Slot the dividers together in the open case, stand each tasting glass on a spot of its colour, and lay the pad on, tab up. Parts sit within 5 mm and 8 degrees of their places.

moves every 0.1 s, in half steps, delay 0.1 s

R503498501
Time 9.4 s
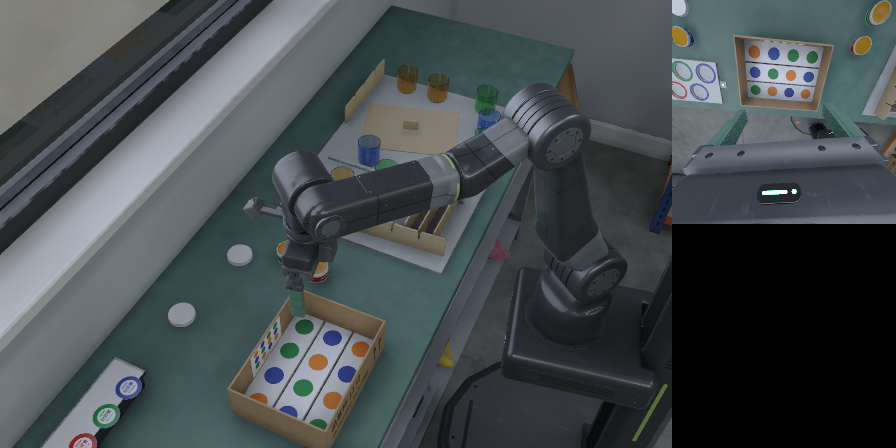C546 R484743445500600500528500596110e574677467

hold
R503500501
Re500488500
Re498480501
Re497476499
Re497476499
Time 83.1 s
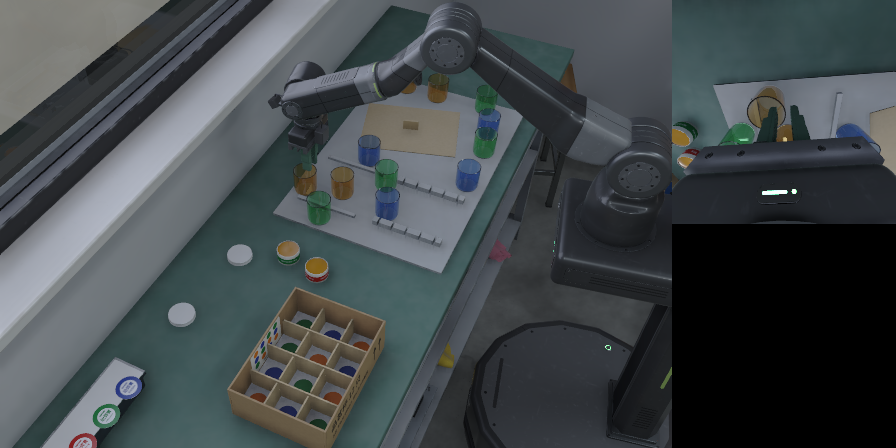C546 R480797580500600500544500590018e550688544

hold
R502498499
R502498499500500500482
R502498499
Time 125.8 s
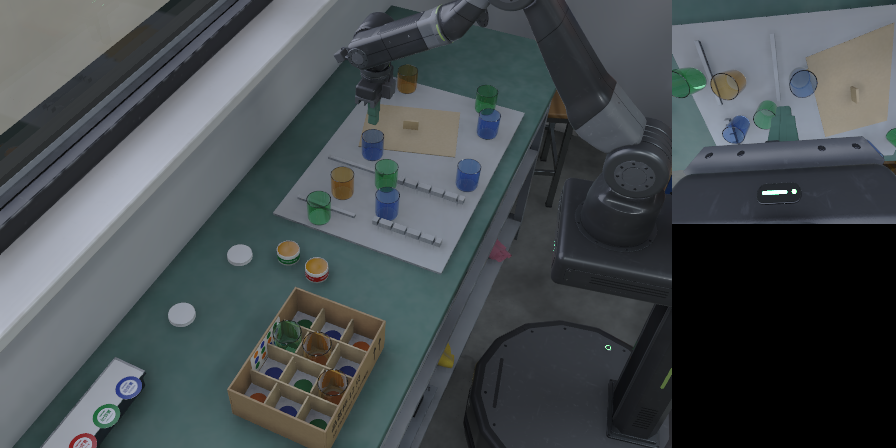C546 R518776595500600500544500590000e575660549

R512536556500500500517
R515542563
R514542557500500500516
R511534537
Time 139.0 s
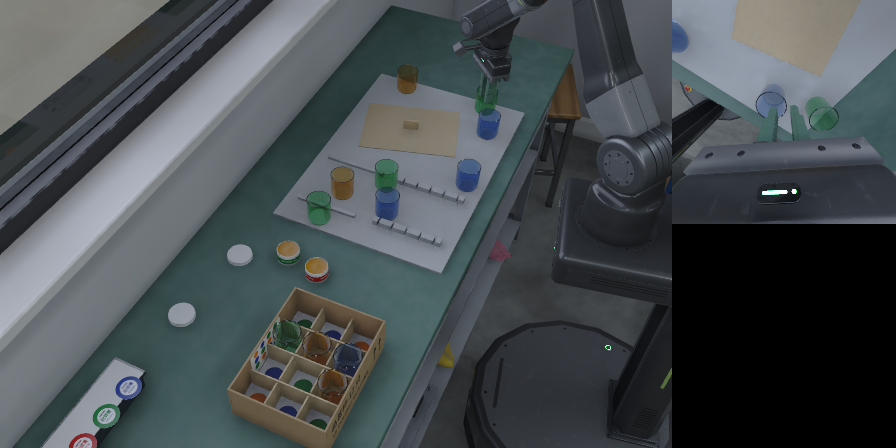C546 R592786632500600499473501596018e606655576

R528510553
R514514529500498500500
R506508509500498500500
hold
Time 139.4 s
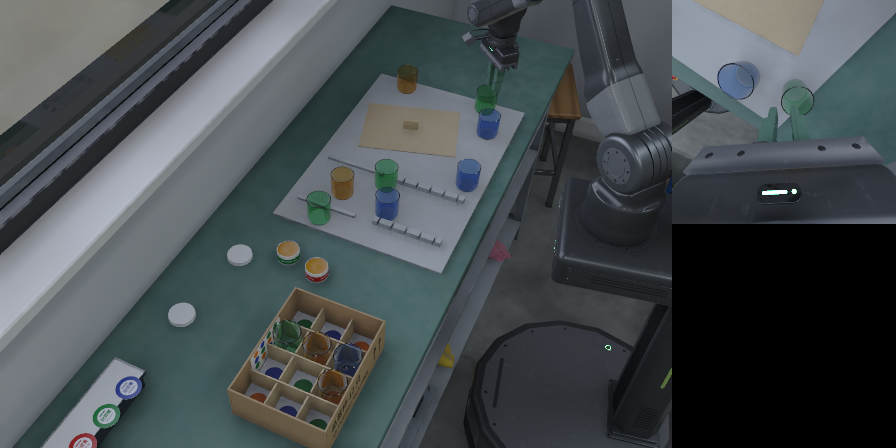C546 R598789645500600499468501595018e609660585

R501498497
hold
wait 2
R500498496
R500498494
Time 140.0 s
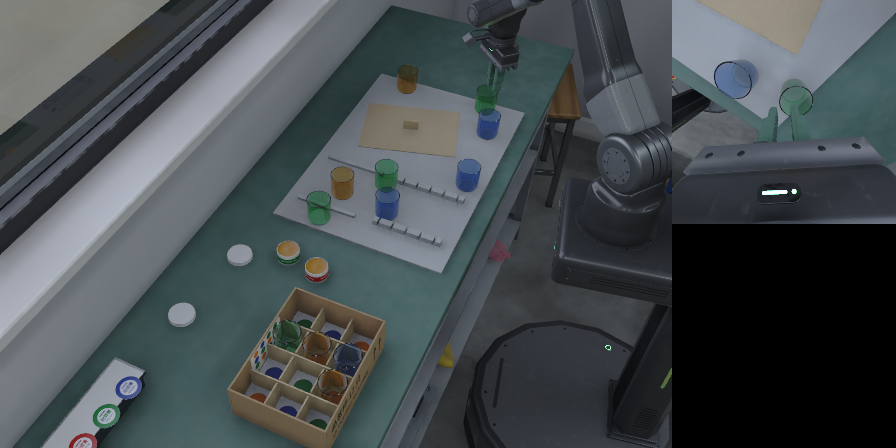C546 R598789645500600500468500595018e609661585

hold
hold
hold
R500506496
R500516494
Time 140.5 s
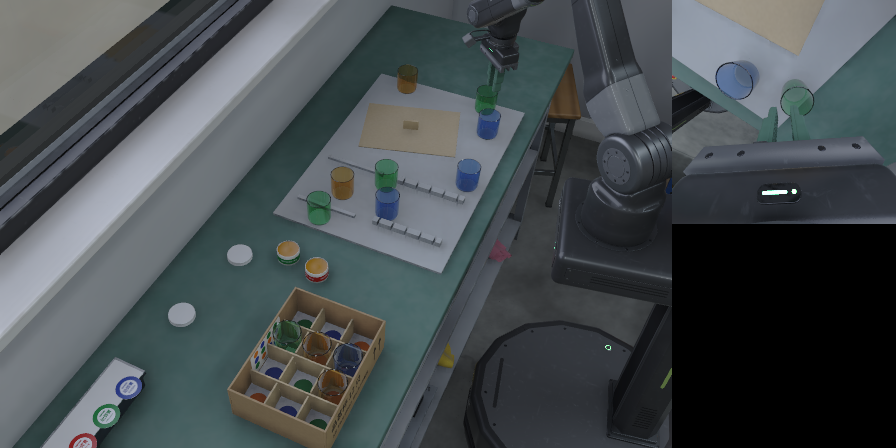C546 R598789644500600500468500595018e609660585

R500530494
R500536496
R500532496
R501522497
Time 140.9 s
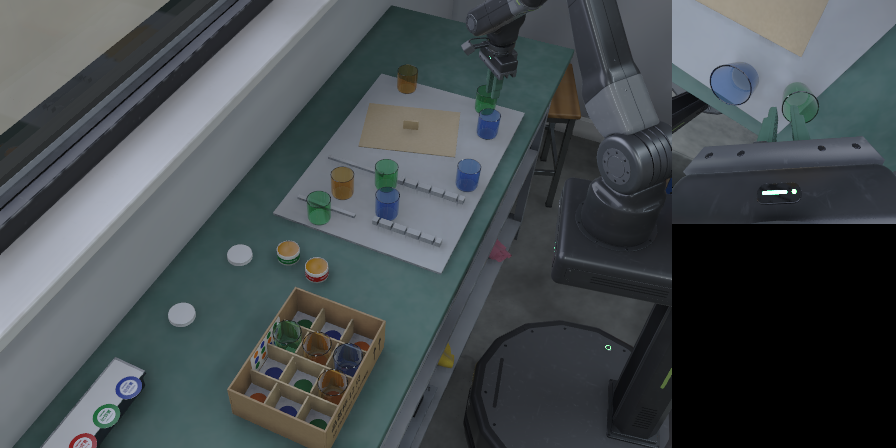C546 R598795644500600500468501595018e607663587

R501510497
R501502497
hold
R501498497501500502482
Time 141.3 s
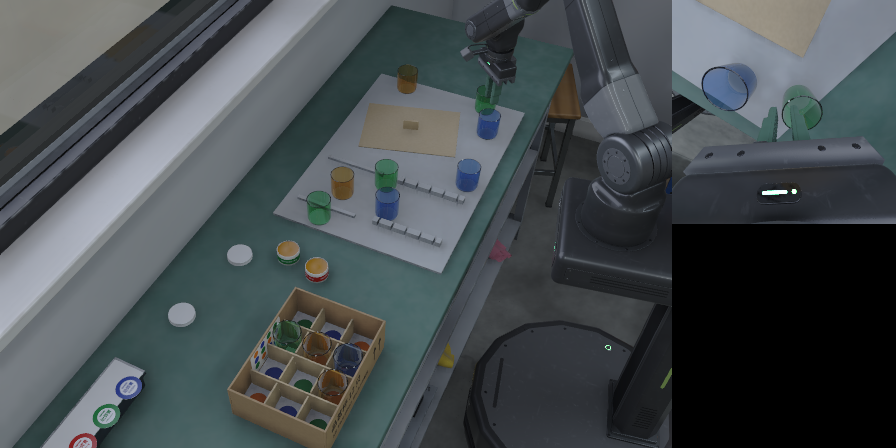C546 R598798644500600500468501595018e606665589

hold
hold
hold
hold
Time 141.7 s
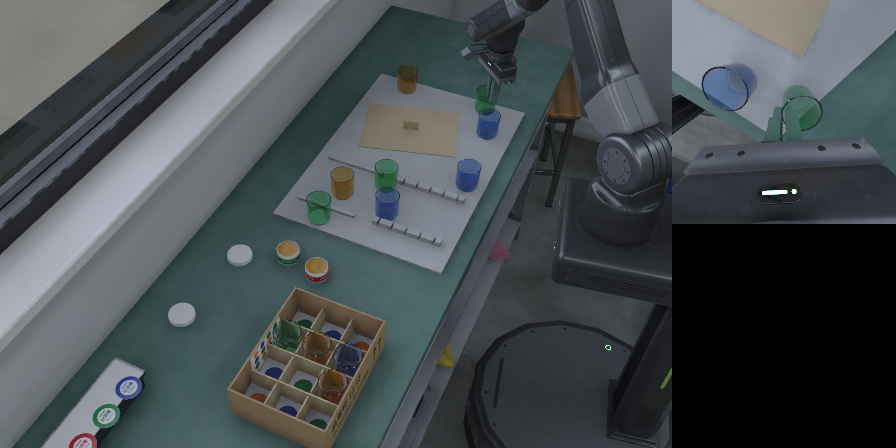C546 R598798644499600500468500595004e607665589

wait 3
R501486497
R501468497
R499440498
R497418493
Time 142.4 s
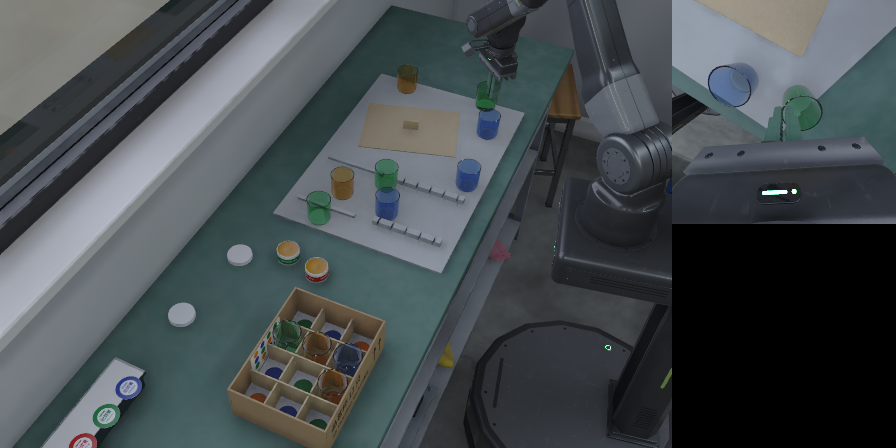C546 R598794643500600500468500595004e607663587

R486412476
R473422455
R458446433
R447472416
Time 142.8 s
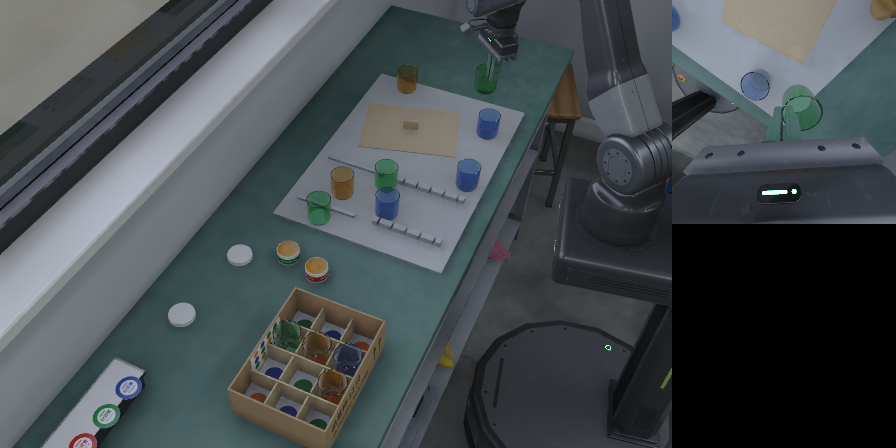C546 R593776637500600500468500595004e610653576

R441490407
R440496406500500500500
R440498406
R440498406
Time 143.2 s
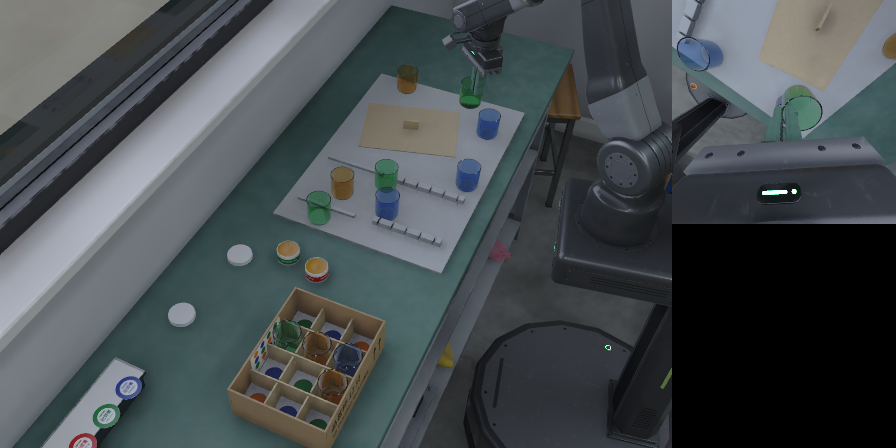C546 R580774617500600500468500595004e606647562

R441498407
R441500407
R440498406
R440498406501500502500
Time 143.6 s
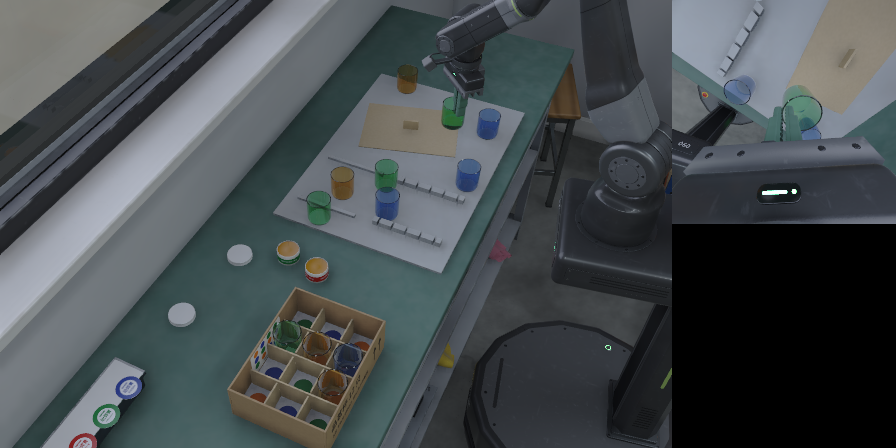C546 R567775597500600500468500595004e601644551

R442498405
R441498407
R441498407
R441498407
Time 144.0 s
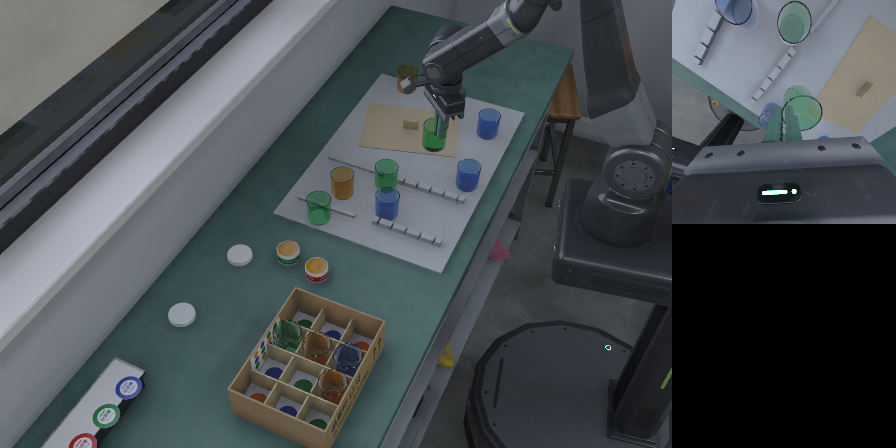C546 R554774577500600501468499595004e597643540

R441498407
R441500407
R439500408
R439498408
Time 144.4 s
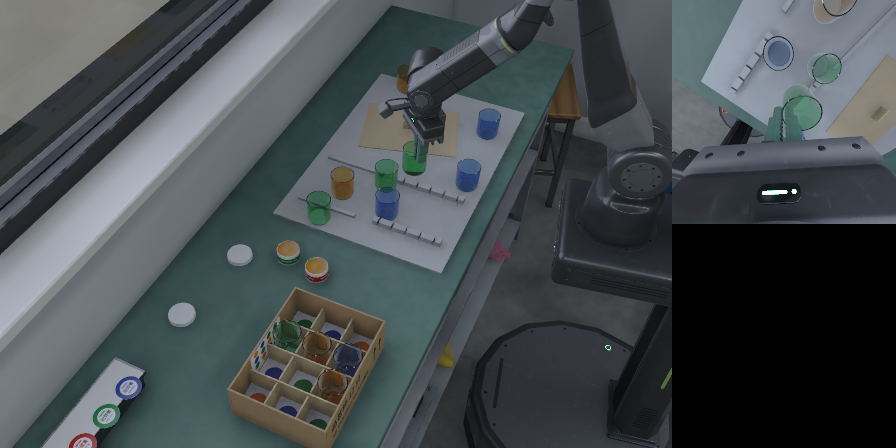C546 R540775557500600501468499595004e592644530

R441498407
R441498407
R441498407
R442498409
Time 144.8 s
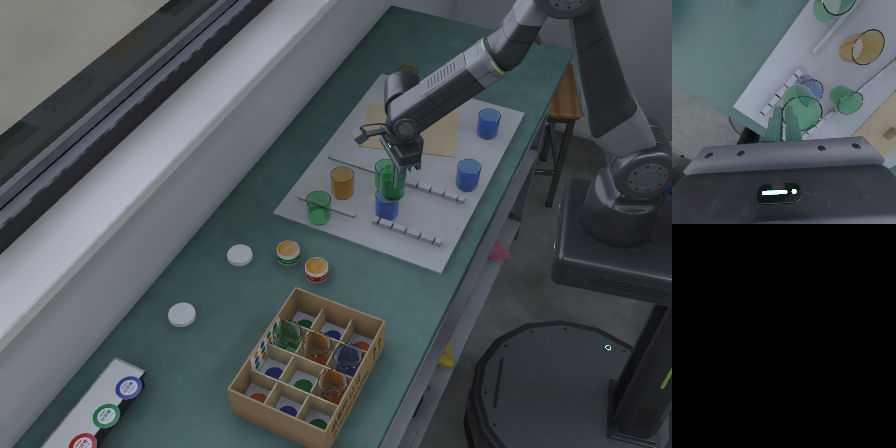C546 R527775537500600501468499595004e586646520

R442498409
R442500409
R441498407
R441498407
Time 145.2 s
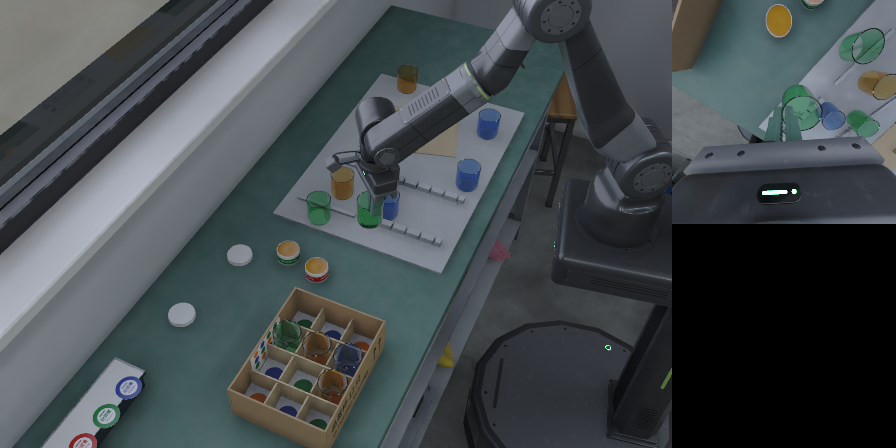C546 R513775517500600501468499595004e580650510

R442498409
R442498411
R442498411
R442498409501500502500
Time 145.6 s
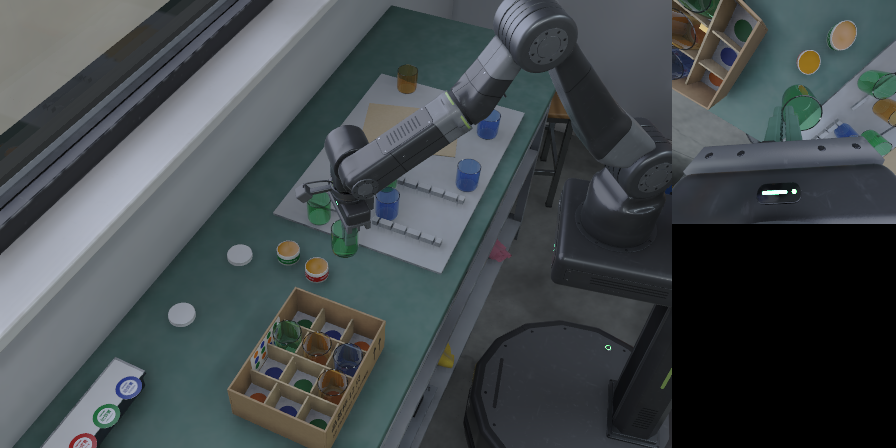C546 R500775497500600501468499595004e573657500

R442498409
R444498410
R447500416
R453502426
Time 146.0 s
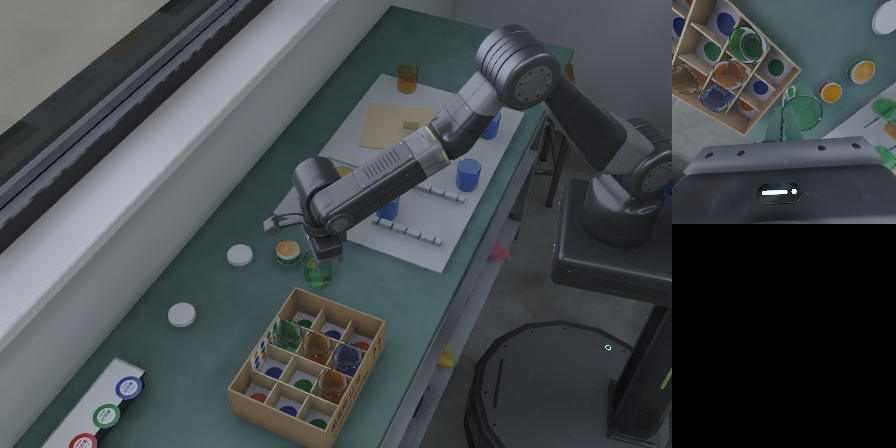C546 R487775477500600502468498595004e566666490

R468506448
R482508471
R494504490
hold
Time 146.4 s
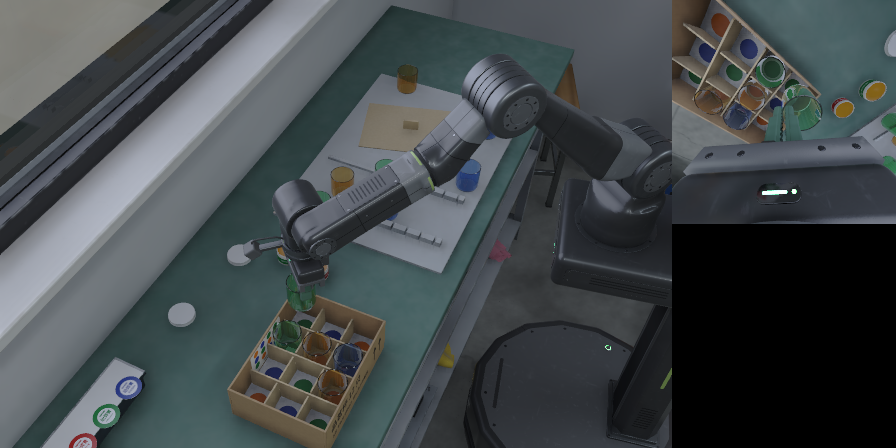C546 R480777467499600502468498595004e562675483

hold
R503498501
hold
R503498503
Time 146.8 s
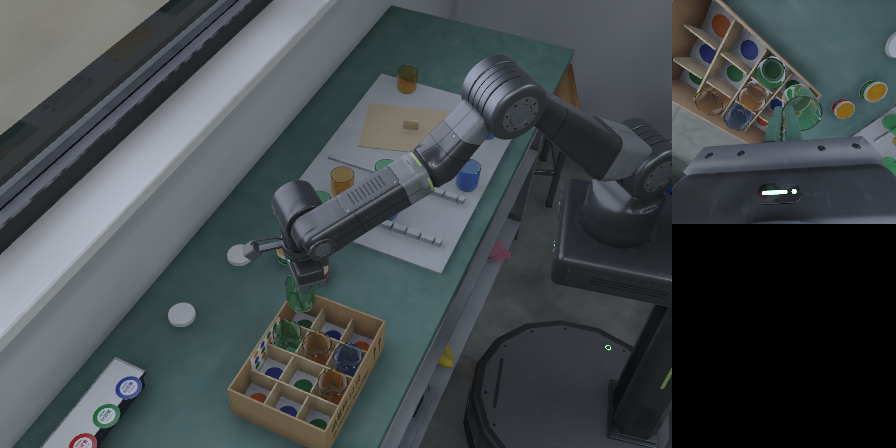C546 R480777467499600501468498595004e561675483

hold
hold
hold
R503508503
R503518503
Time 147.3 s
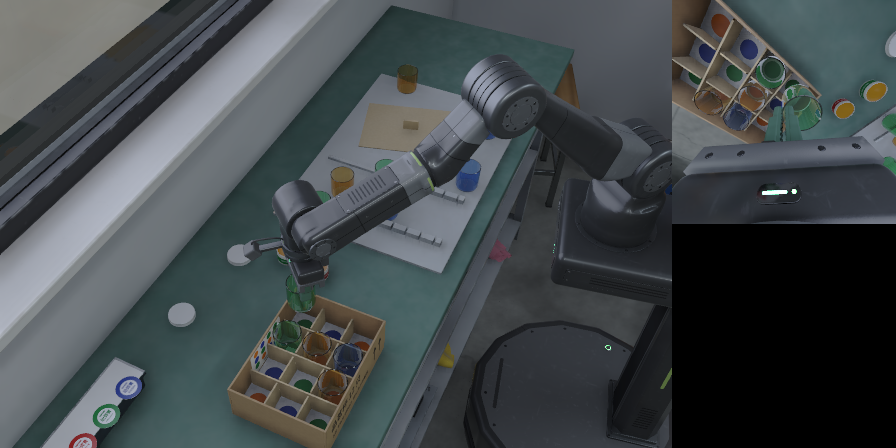C546 R480777467499600501468498595004e561675483

R503534503
R503544501
R503550501
R503550501
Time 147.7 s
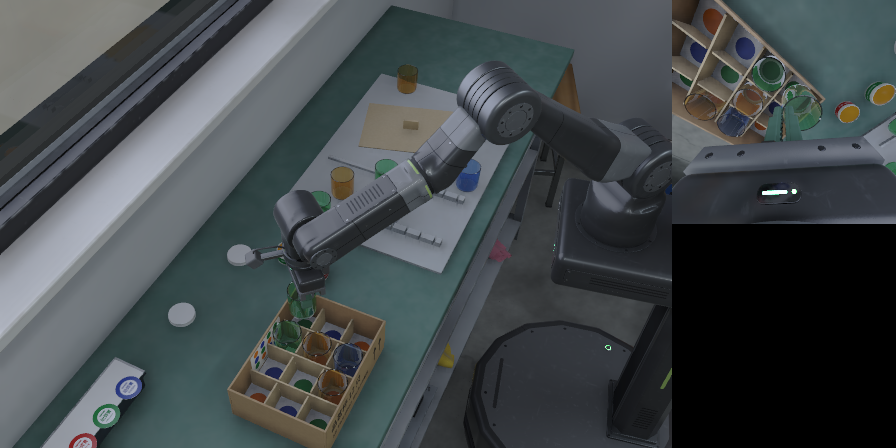C546 R480784467499600502468498595004e559678482

R503544501
R503536501
R503524501
R503516501
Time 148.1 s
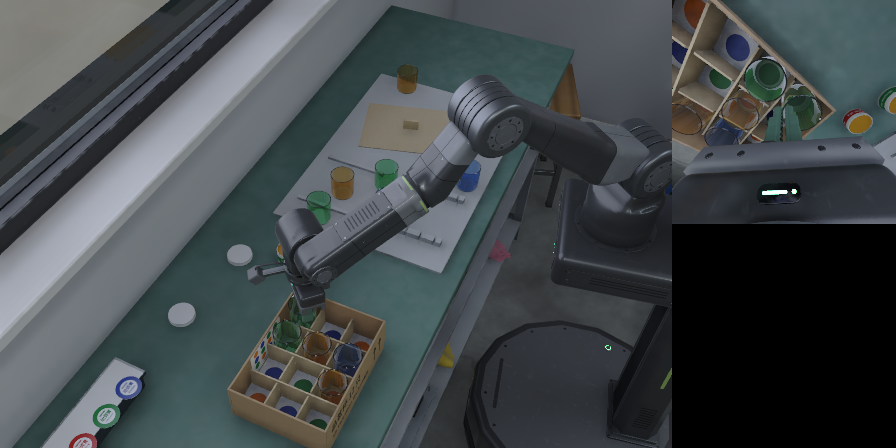C546 R480794467499600502468498595004e556684481

R503508501
hold
hold
R503500501500500500510
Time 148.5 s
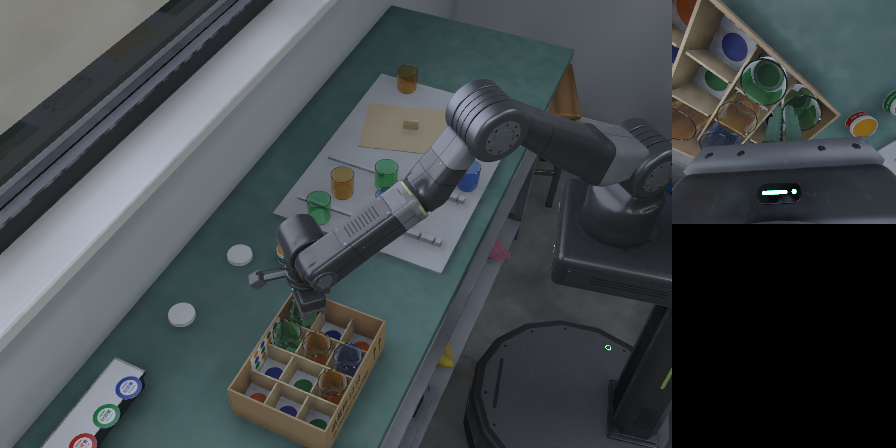C546 R480797467499600502468498595004e556685481

R503500501500500500508
hold
R501498502
hold
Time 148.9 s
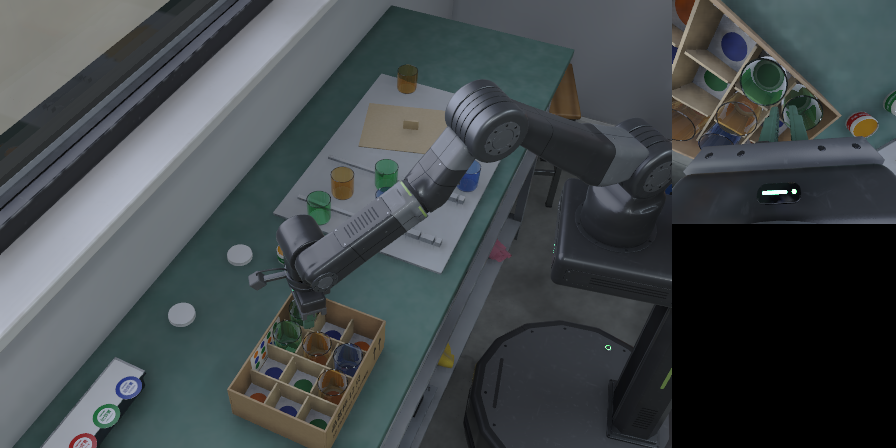C546 R480797467499600502468498595014e556685481

hold
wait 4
R503484501
R503470501
R507454508
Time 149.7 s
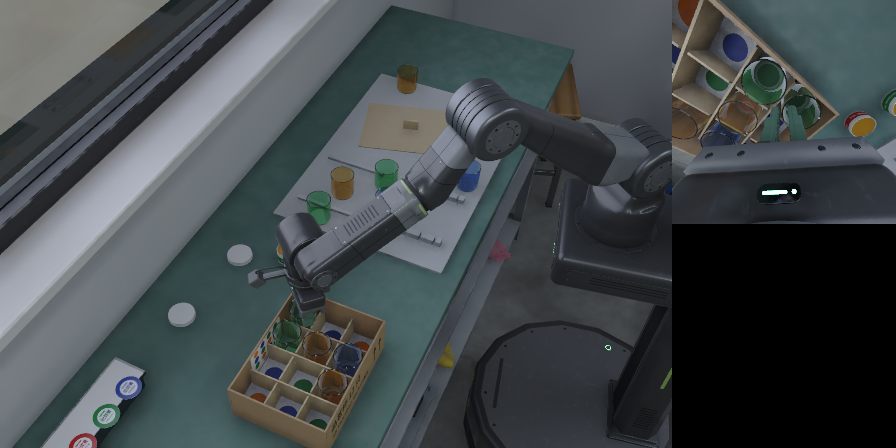C546 R480795467499600502468498595012e556684481

R516450517
R530462537
R546482559
R559494576
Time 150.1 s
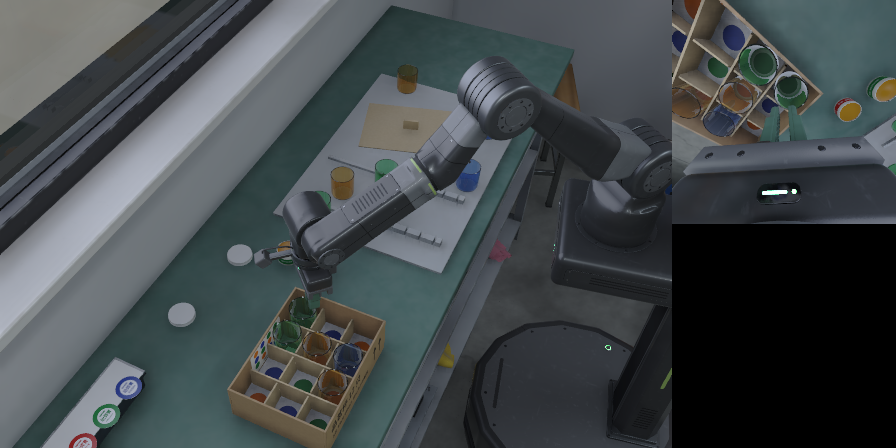C546 R485787473499600502468498595012e560677484

R565498586
R568498589
R568498589
R568498587
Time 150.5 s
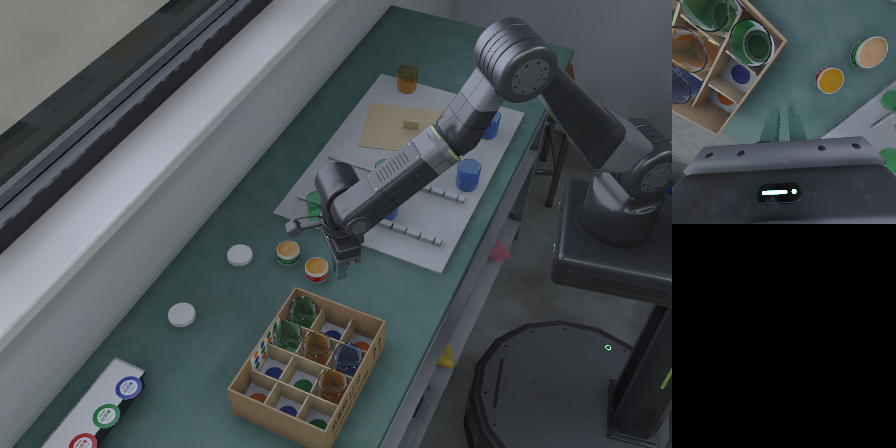C546 R499786491499600501468498595012e566666493

R568498587499500498500
R566498588
R566498588500500500503
R568498587
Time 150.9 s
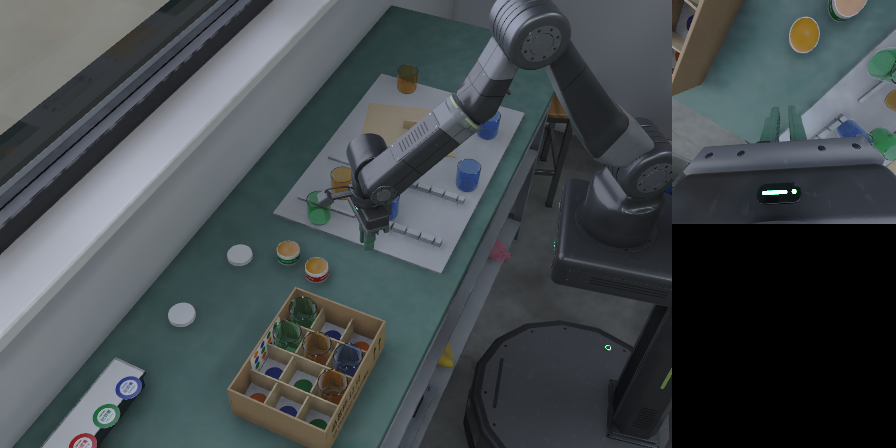C546 R513786510499600501468499595012e572658503

R568498587
R566498588
R568498587
R568500587
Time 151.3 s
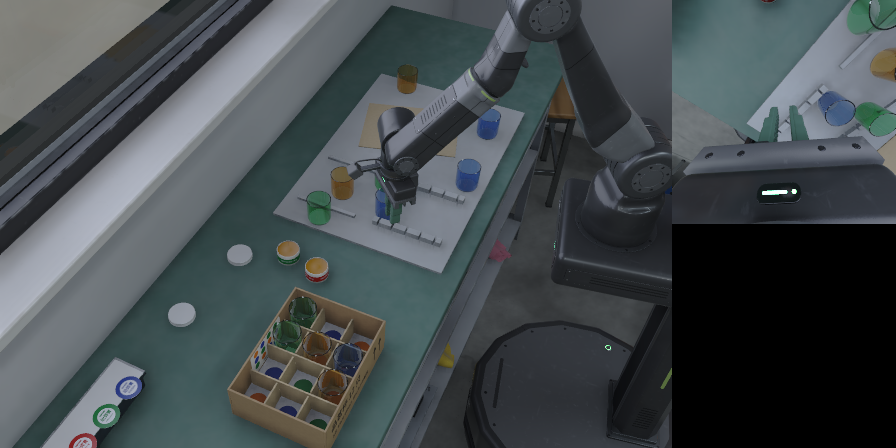C546 R527786529499600500468499595015e578652513

R568500587
R568498587
R568498587
R568498587
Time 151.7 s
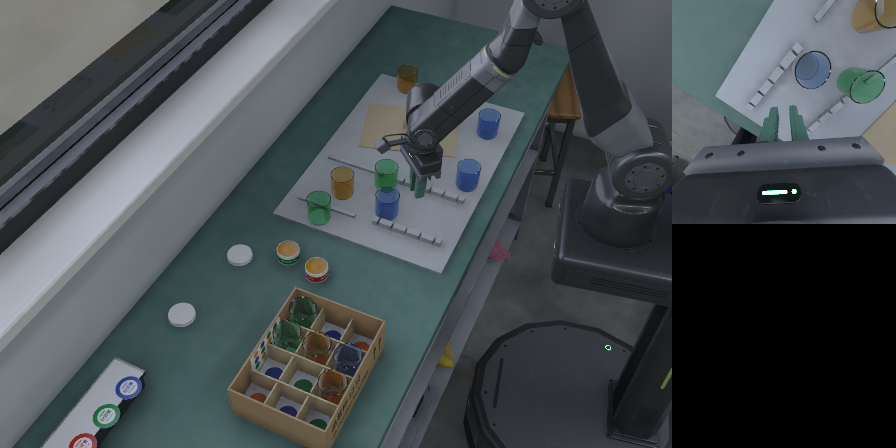C546 R542786548499600500467499595015e583648524

R568498587
R566500588
R566500588
R567498585
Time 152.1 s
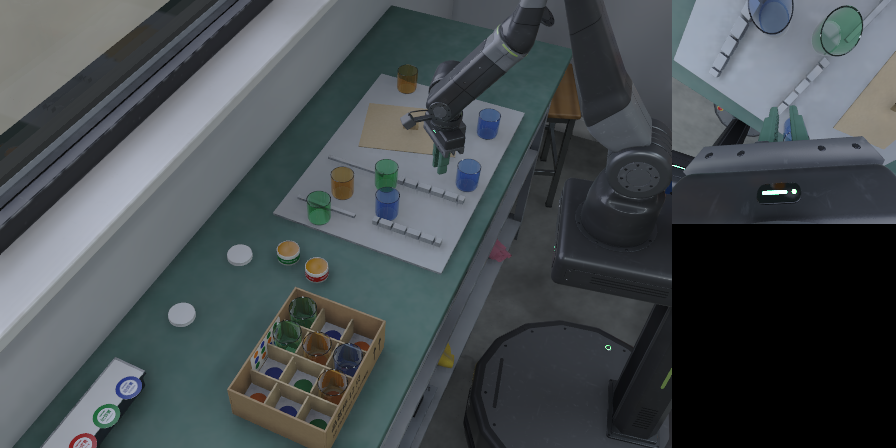C546 R556786567499600500468499595015e589646536

R567498585
R567498585
R566500588501500497503
R566500588
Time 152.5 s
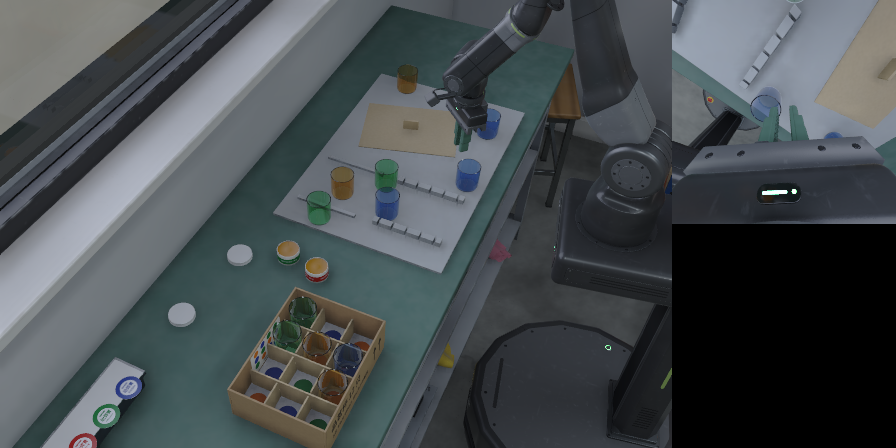C546 R571786585499600500468500595015e595646547

R565500586
R565498586
R565498586
R561502581500500500500
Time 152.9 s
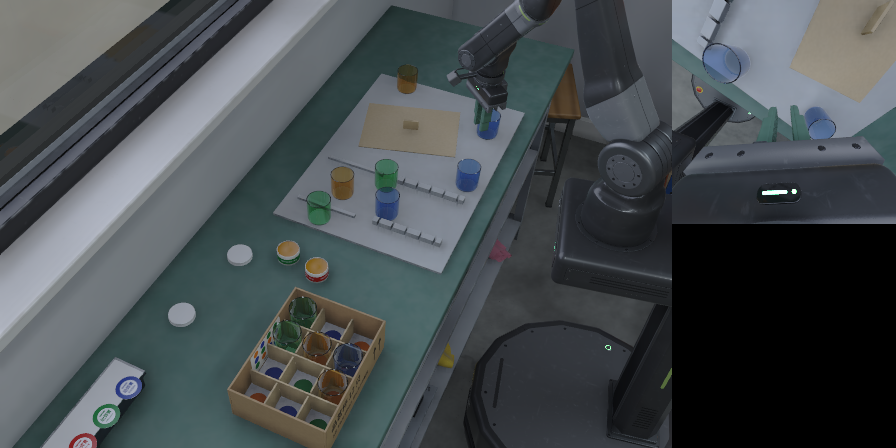C546 R585786604500600500467500595018e602647559

R554506571
R537510548
R521514524
R508508510
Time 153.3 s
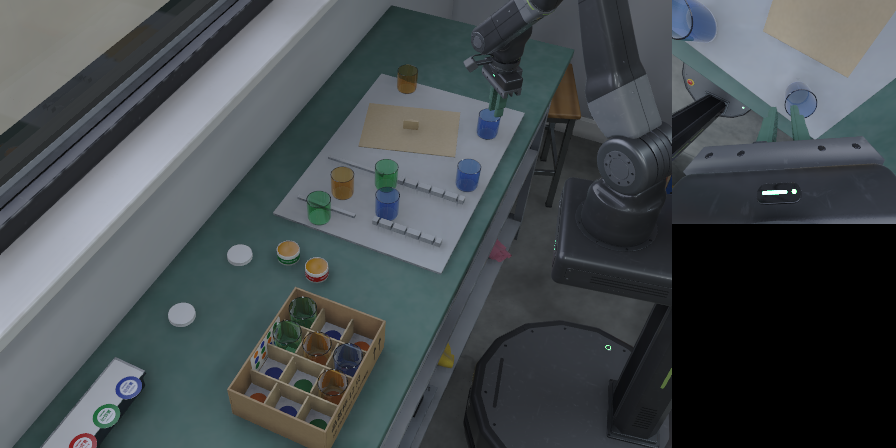C546 R595788618499600500467500595018e607650570

R503502501
hold
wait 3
R499498496
R498498494
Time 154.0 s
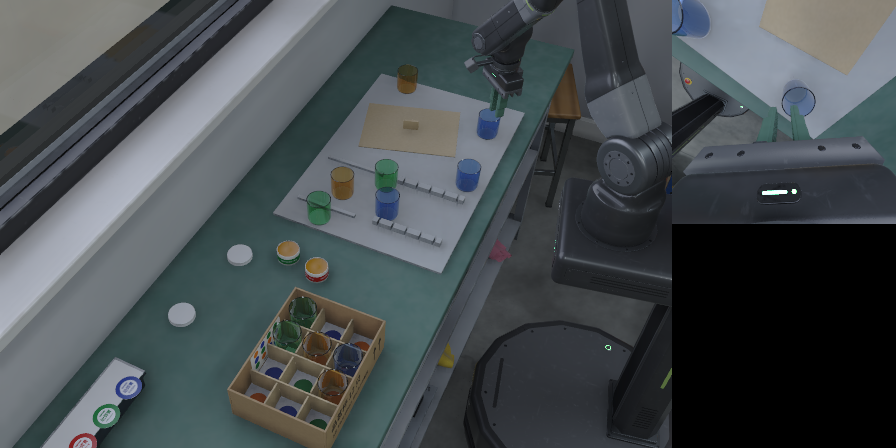C546 R596789618500600500467500595018e607651571

hold
hold
hold
R501506497
R502516499
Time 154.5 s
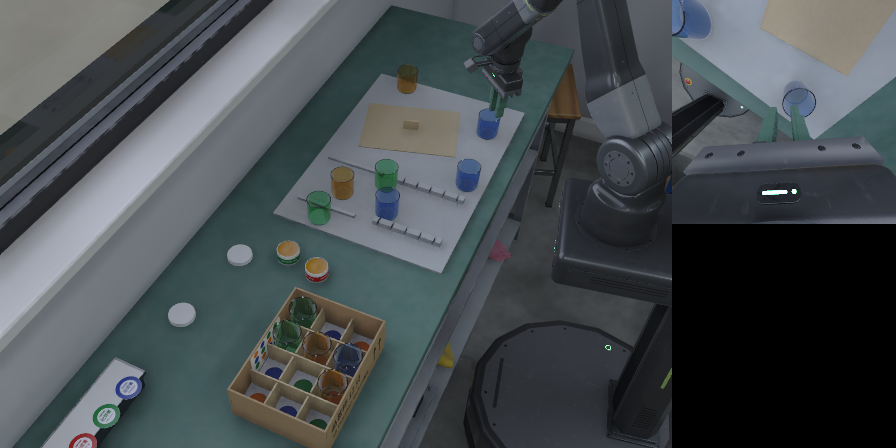C546 R595789618500600500467500595018e607651571

R502530499
R499536498
R501532497
R501520497
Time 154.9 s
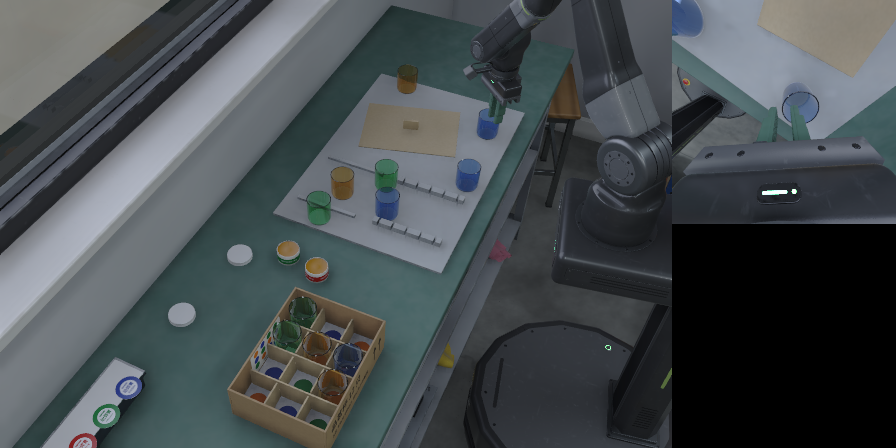C546 R595795618500600500467500595018e604655575

R501510497
hold
hold
R501498497500500500482
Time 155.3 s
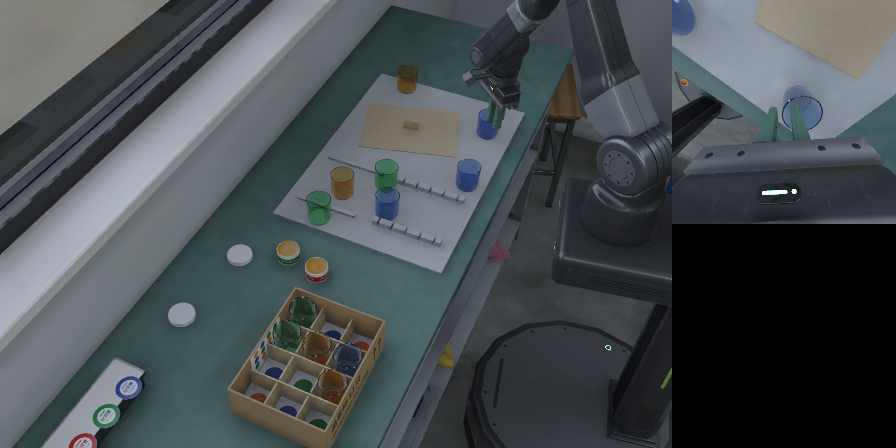C546 R595798618500600500467500595018e603657577

hold
hold
hold
hold
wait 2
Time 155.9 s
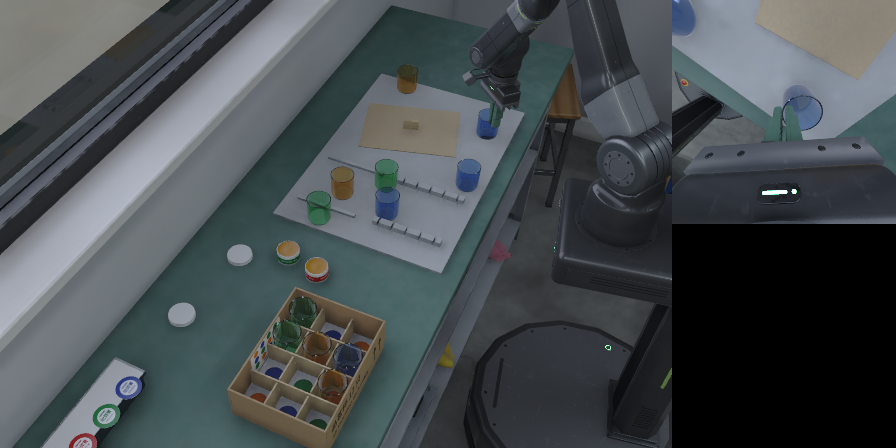C546 R595798618500600500467500595005e603657577

hold
R501486497
R499468498
R499440498
R497420493
R488414475
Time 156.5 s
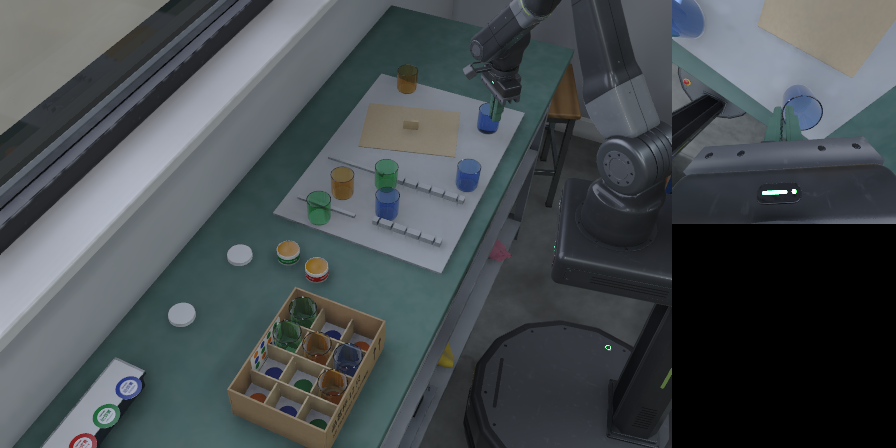C546 R595791618500600500468500595005e606653572

R475422454
R460446432
R448472415
R443490407
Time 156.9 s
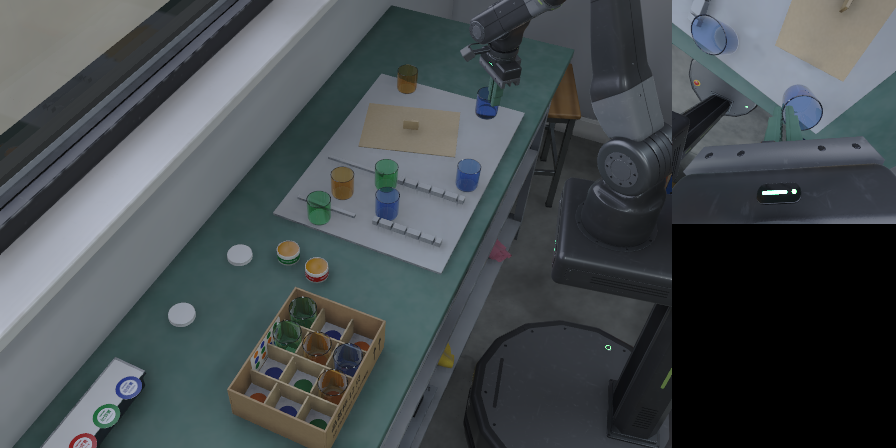C546 R590776609500600500467500595005e610643557

R442498405
R442500405
R442500405
R442498405
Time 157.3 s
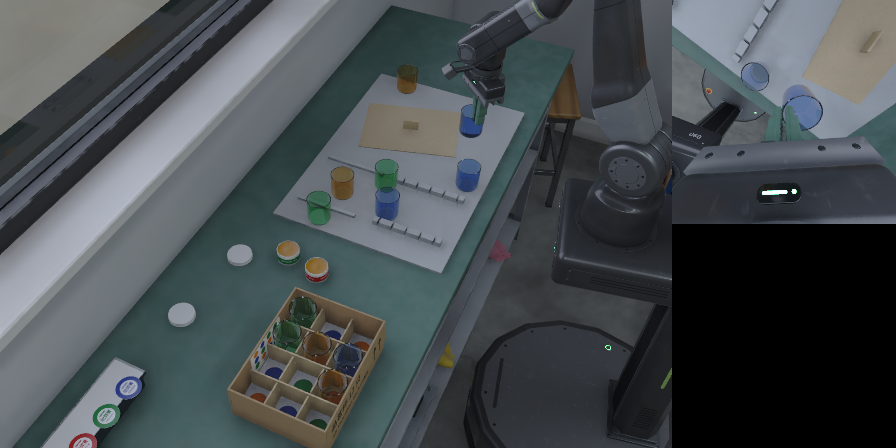C546 R577775589500600500468500595005e607640545

R442500405
R442500405
R442500405
R440500406501500502500
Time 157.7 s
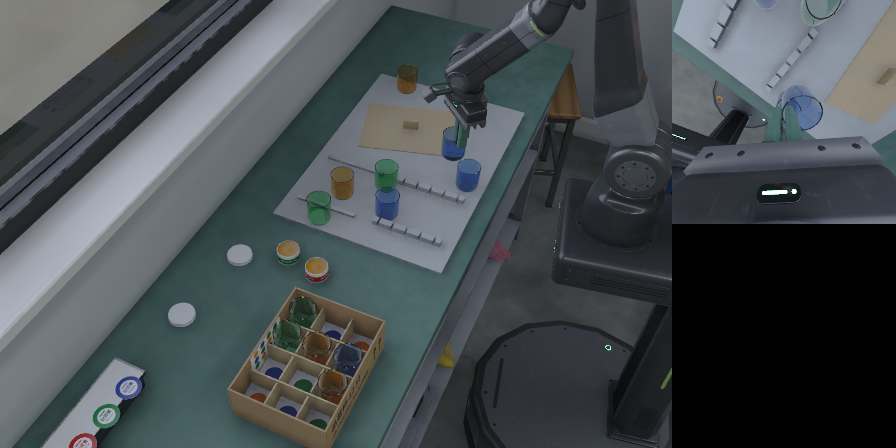C546 R564774569500600500467500595005e603639534

R440500406
R442500405
R442500405
R441500407
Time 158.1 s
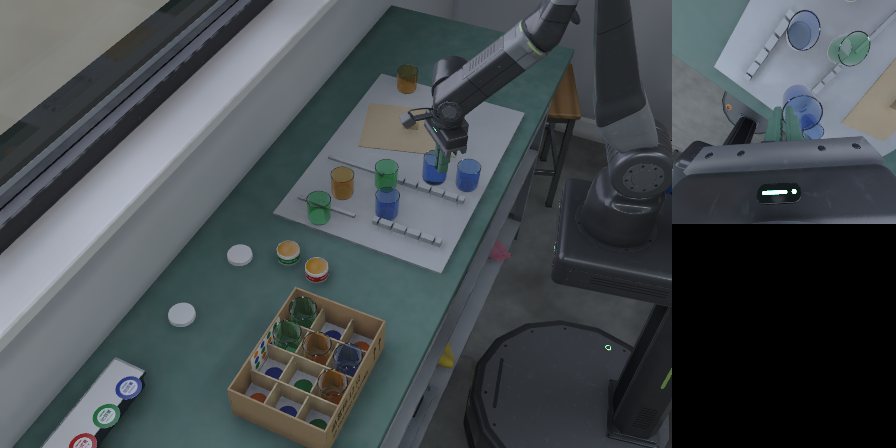C546 R551774548500600501468499595005e599640524

R441500407
R440500406
R440500406
R441500407
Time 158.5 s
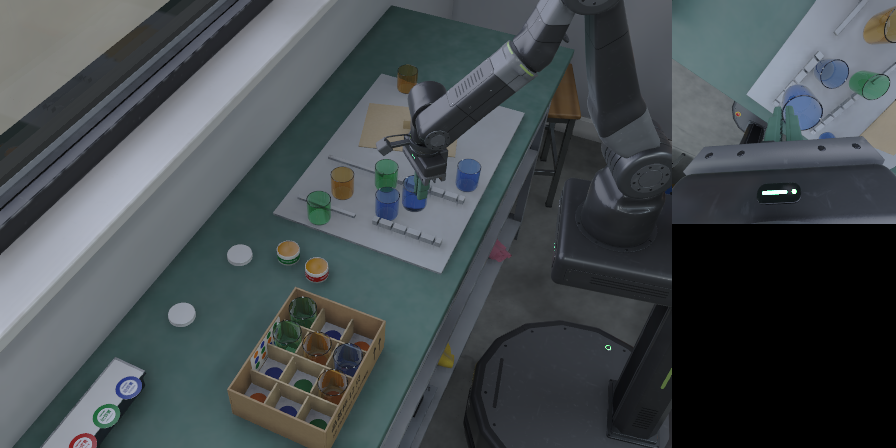C546 R538774528500600501467499595005e593642515

R443500407
R443498407
R443498407
R444498408
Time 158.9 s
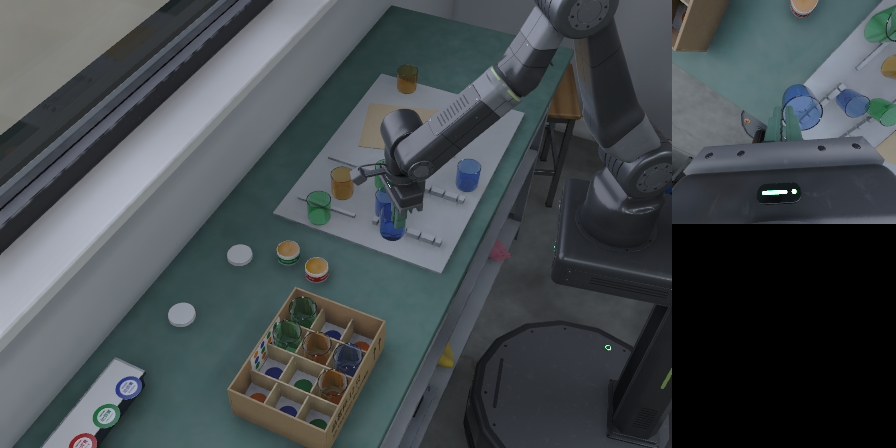C546 R525775508500600501468499595005e587647505

R444500408
R444498408
R444498408
R444498408
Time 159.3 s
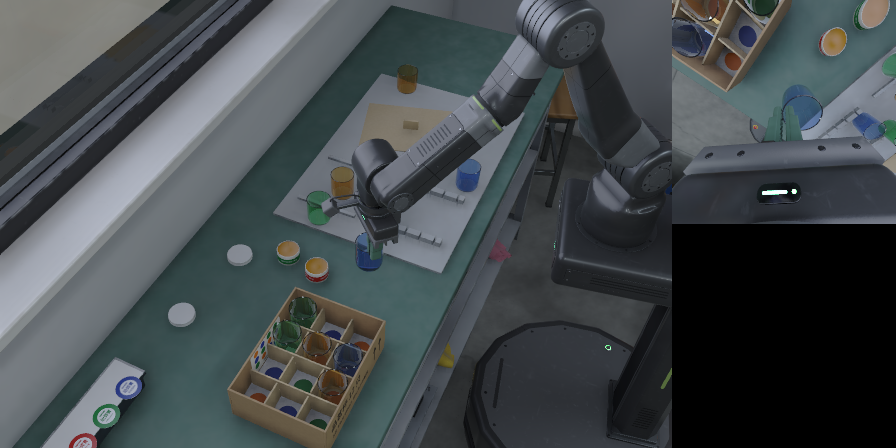C546 R512775487500600501468499595005e580653495

R444498410
R448500415
R455502426501500502500
R468506448
